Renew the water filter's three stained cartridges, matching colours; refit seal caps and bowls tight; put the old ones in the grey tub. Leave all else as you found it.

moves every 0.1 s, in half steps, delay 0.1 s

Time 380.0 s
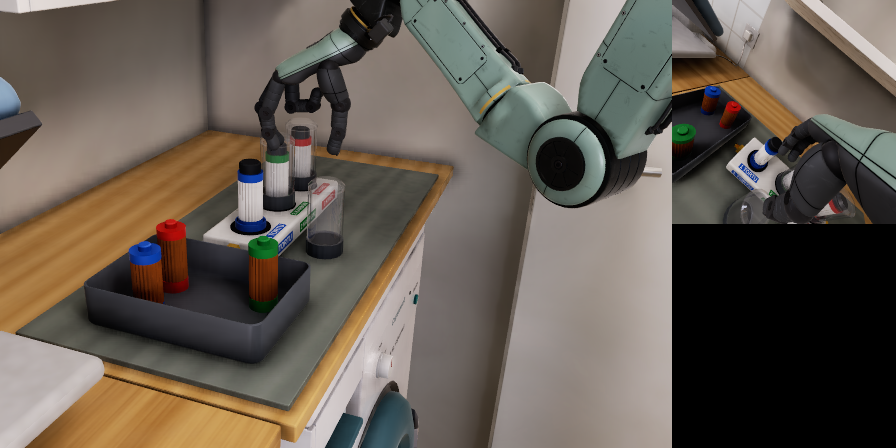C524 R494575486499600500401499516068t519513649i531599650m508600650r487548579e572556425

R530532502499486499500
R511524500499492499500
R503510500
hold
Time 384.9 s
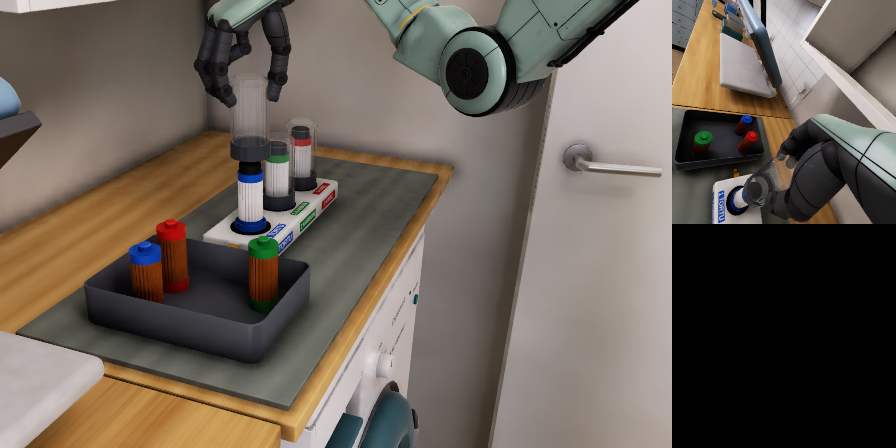C524 R470557484500600500413500450047t520519649i531586650m508586650r487551567e546537448

R500546500500474500500
R500558500500468500500
R500562500500466500500t501524495
R500558500500468500500
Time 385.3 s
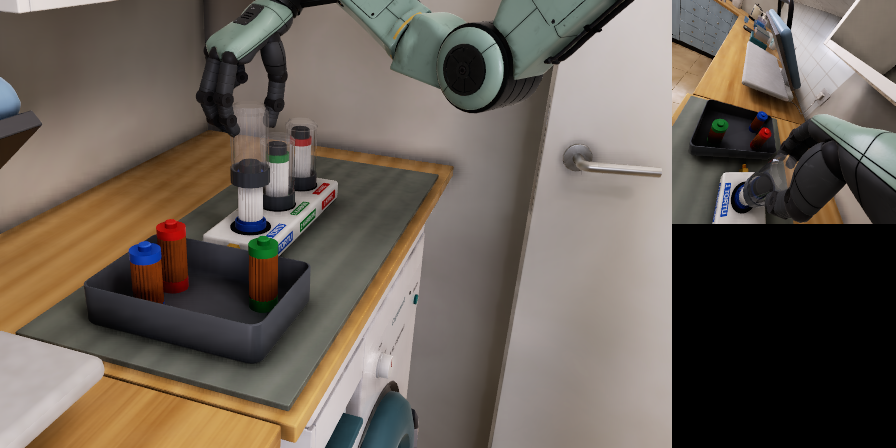C524 R470567484500600500425500434047t520519649i531586650m508586650r487551567e545536449

R500554500500470500500
R500544500500474500500
R501534499500480500500
R501524499501488501500
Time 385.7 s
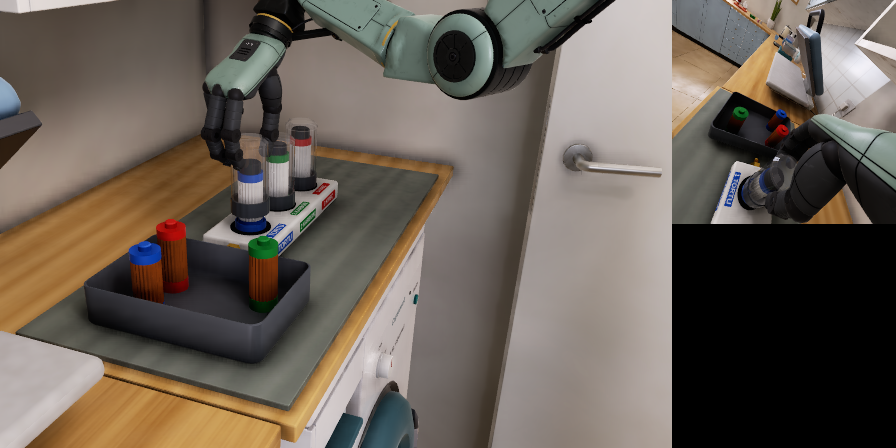C524 R470578484500600499441500419047t519519648i531586650m508586650r487551567e542533451

R500514500501492501500
R500506500
hold
hold
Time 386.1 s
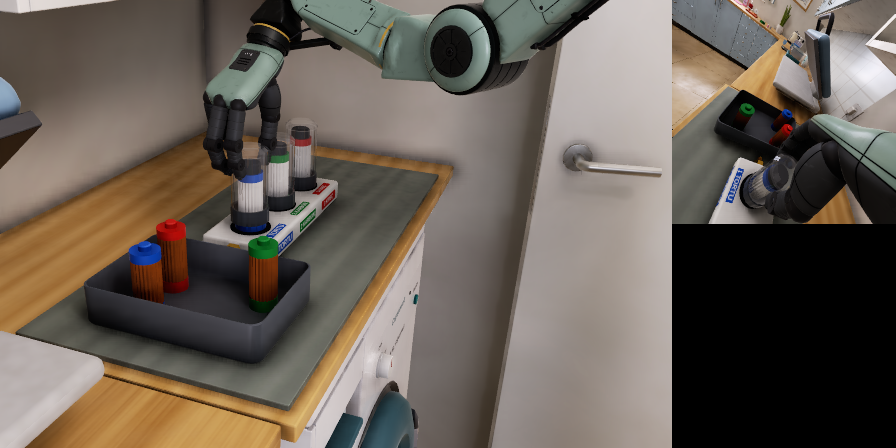C524 R469581485499600500445500416047t519519648i531586650m508585650r487551567e541532452

R501504499500516500500
R501504499500534500500
R500502503501558499500
R500502503500576500500
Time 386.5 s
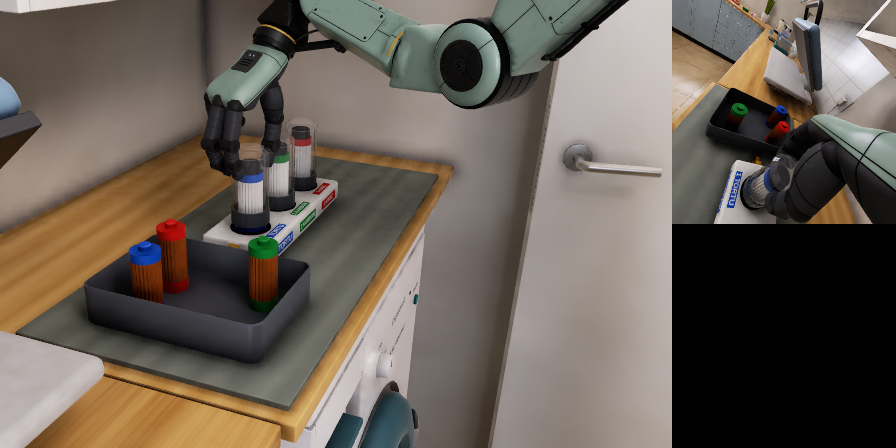C524 R470581484500600500431500427047t520519648i531586650m508586650r487551567e544535449

R500502503500584500500
R501502501500584500500
R501502501500582500500
R500502500501578501500
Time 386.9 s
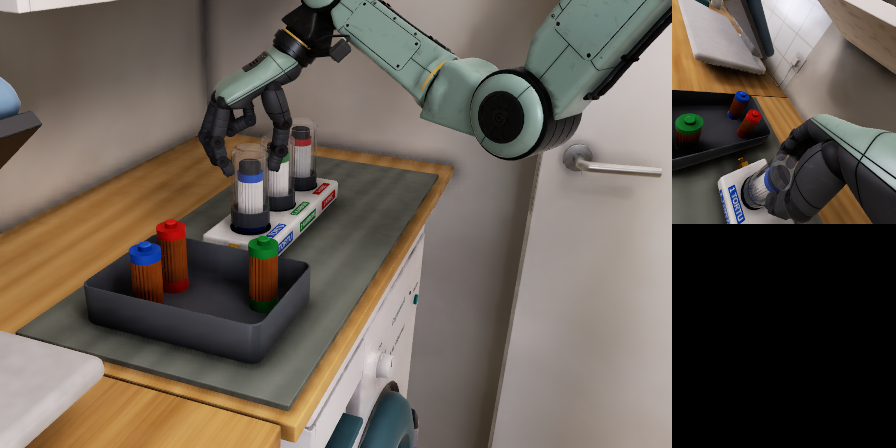C524 R470581484500600499401500488047t519519648i531586650m508586650r487551567e557549435

R500502500503576500500
R501502499501574499500
R501502499500572500500
R501502499500570500500
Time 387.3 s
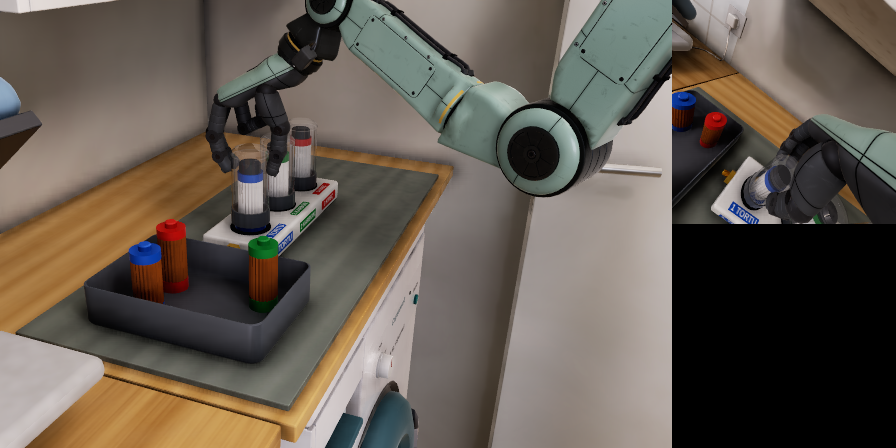C524 R470581485500600500407500536047t518519648i531586650m508586650r487551567e561553427

R500502497501570499500
R500502497501570499500
R500502497500572500500
R499502496500572500500
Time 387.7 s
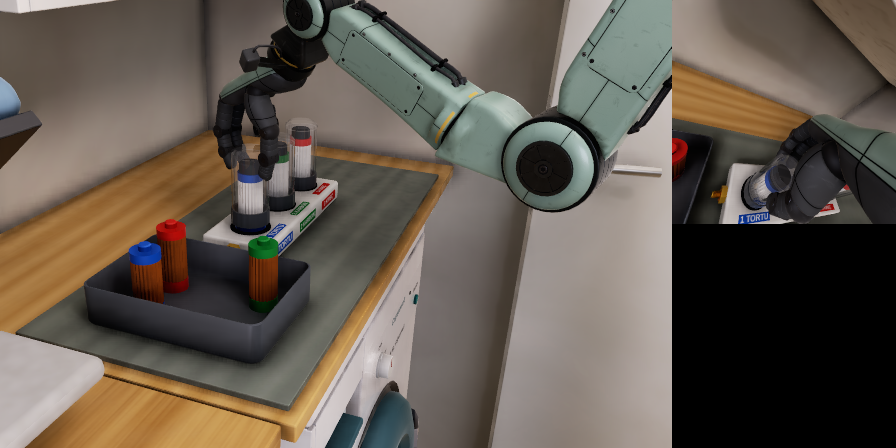C524 R470581485499600500438500578047t518519648i531586650m508586650r487551567e560555420

R499502496500572497500
R497502497500576497500
R497500497499578499500
R496500496500580500500
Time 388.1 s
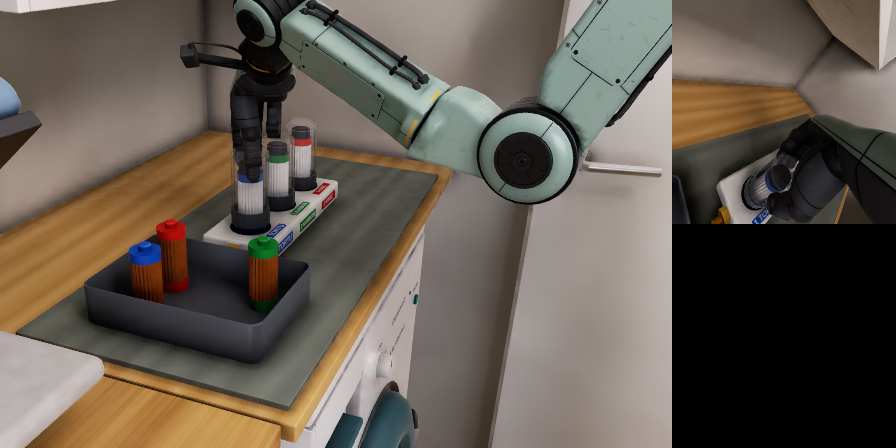C524 R470582485499600500497500600047t517520648i531586650m508586650r487551567e550551419

R496500496500584500500t505524497i499487498m500487496
R496500496499576499500
R494500497499558499500
R494502497499536499500
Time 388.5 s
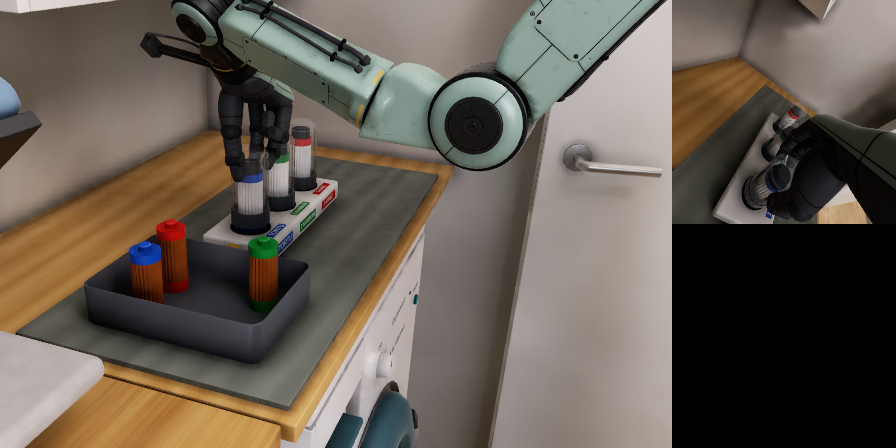C524 R470581485499600500545500589047t517520649i531586650m508587650r487551567e539544422

R494502497499516499500
Rt506523495m500486495
hold
hold
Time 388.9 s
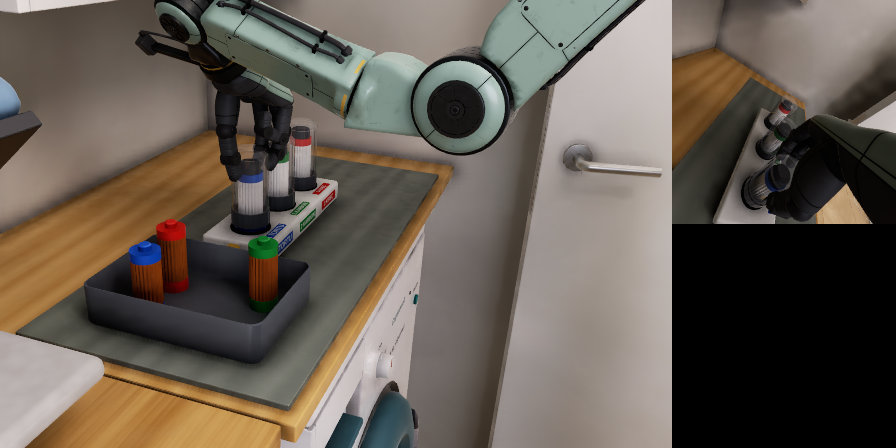C524 R471581485500600500555500584047t518520649i531586650m508587650r487551567e535541424

R497500500500500500500
hold
hold
hold
